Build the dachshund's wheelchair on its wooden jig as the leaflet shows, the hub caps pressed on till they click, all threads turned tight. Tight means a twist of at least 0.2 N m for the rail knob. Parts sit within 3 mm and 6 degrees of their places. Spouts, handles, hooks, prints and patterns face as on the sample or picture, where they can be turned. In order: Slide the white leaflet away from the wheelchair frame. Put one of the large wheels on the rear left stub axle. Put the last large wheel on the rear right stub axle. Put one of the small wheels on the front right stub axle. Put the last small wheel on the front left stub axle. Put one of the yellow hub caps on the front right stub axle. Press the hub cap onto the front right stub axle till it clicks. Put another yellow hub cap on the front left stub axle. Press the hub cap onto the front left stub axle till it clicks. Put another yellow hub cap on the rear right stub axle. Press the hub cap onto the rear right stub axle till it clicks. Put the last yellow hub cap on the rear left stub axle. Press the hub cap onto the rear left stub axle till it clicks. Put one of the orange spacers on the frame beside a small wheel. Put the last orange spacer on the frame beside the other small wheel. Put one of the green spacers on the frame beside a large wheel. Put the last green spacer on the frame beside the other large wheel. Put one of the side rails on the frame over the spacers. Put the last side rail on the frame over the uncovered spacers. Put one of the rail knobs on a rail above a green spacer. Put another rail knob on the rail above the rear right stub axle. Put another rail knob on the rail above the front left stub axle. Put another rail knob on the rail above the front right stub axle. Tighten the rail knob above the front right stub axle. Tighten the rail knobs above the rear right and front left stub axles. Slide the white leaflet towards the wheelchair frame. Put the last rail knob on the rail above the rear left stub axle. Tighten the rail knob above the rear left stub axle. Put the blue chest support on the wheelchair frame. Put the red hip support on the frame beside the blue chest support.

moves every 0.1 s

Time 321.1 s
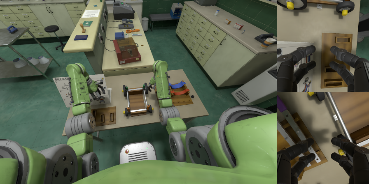C556 R539665366499600500404499529034t519475647i518525647m482525647r482475647e547627293 L431653344526596493514489402029t518522646i518477647m482478646r482523647e440607276 E492556

R526519494500481499500
R525521495500481499500
R524523496501482499500
R523524496501484499500
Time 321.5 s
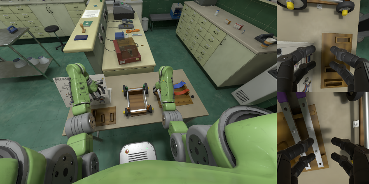C556 R550674364500600500400500500034t519475647i518525647m482525647r482475647e551631289 L431653344526596493514489402029t518522646i518477647m482478646r482523647e440607276 E492556

R521525496500486500500
R516522497500491500500
R509517498501496499500
R504509498
